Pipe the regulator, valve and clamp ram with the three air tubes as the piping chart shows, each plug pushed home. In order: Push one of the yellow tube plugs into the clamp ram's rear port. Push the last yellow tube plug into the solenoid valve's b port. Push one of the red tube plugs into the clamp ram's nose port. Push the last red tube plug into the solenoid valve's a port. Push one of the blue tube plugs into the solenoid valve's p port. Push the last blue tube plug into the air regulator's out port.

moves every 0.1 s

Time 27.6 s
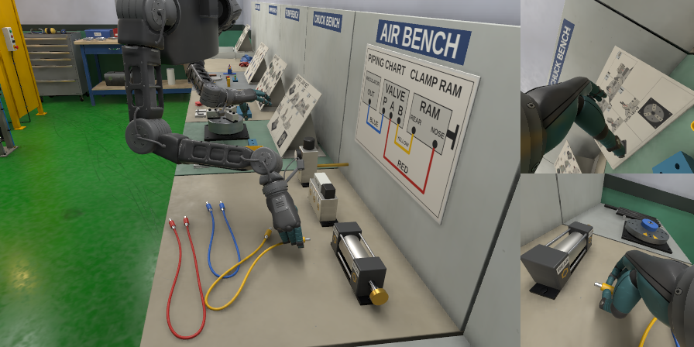C526 R527640438532595502506500400002t518533607i518557609m506545563r490543556e424587492 L499606619547571552418557497096t515512623i521394624m504394625r487393622e424559675

hold
hold
hold
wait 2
R510500500500501502500
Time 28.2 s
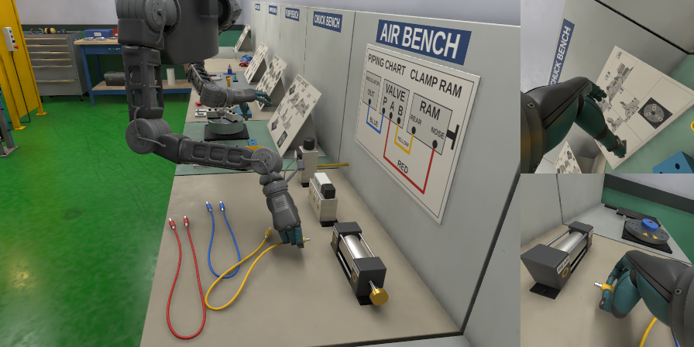C526 R527640438532595502506500400002t518533607i518557609m506545563r490543556e424587492 L499606619547571552418557497096t515512623i521394624m504394625r487393622e424559675

R521499500499501504500
R530498502499501504500t500511494i503485490e533495493
R530499502500501504500e531492486
R522500501t501511494e523493488
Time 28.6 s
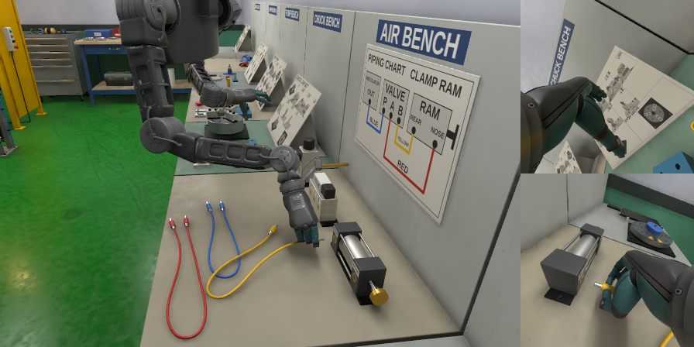C526 R538640439526596501505500400002t517533607i519557609m506545563r490543556e436586489 L499606619547571552418557497096t515512623i521394624m504394625r487393622e424559675

R514499501t501512493i503484489e514496495
R508500502
R507500501
R506500500
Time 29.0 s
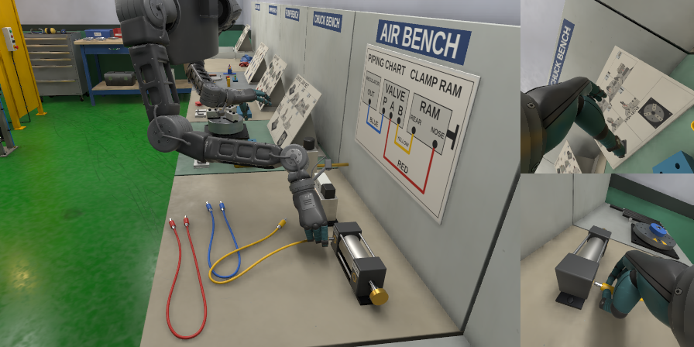C526 R542640439526597501505500400002t518533607i518557609m506545563r490543556e441584488 L499606619547571552418557497096t515512623i521394624m504394625r487393622e424559675

R505500500t500510495i503486491
R504500501
R504499501
R503499501t501511495i503485490
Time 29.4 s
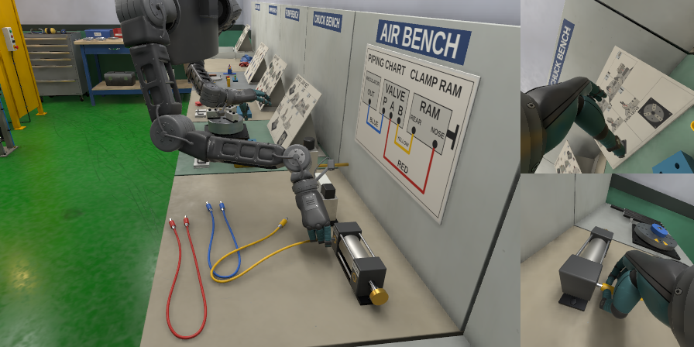C526 R544640439526597501505500400002t517533607i519557609m506545563r490543556e442584488 L499606619547571552418557497096t515512623i521394624m504394625r487393622e424559675

Rt502514493i504483488
Rt502516491i504481486
Rt503518489i505480484
Rt503521487i506477481
